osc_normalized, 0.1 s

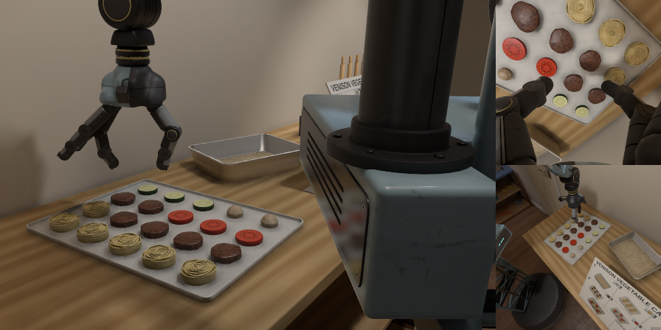R 502 499 139, 0 2 -100, 3 100 2, 72, tips 0 -50 176, 30 125 157, 0 45 178, -30 125 156. Camera -340 304 398, 95 -2 -31, -2 -100 2

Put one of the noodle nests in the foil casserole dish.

[-0.041, 0.049, -0.036, 0.000, 0.000, 0.000, 0.25, 0.000, 0.036, -0.006, 0.000, -0.025, 0.019, 0.000, -0.050, -0.013, 0.000, -0.025, 0.019]
